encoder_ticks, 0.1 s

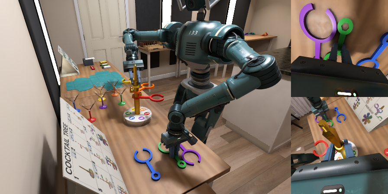R joints 91 42 -98 116 -90 37 -3, 434 1 240, 18 69 -70, 97 -25 -1, 27. L joints 85 60 -122 99 -100 55 132, 410 344 13, 0 0 -100, 100 0 0, 13. Torso joints 469. Base. Camera 741 766 566, -38 -80 -46, -90 44 -2
3083,2527,929,3362,1022,2474,2015,27,3014,2735,659,3170,915,2670,3553,13,469,0,0,2048

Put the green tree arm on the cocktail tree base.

3082,2526,917,3362,1012,2463,2018,0,3010,2732,658,3166,914,2666,3553,0,472,0,0,2048
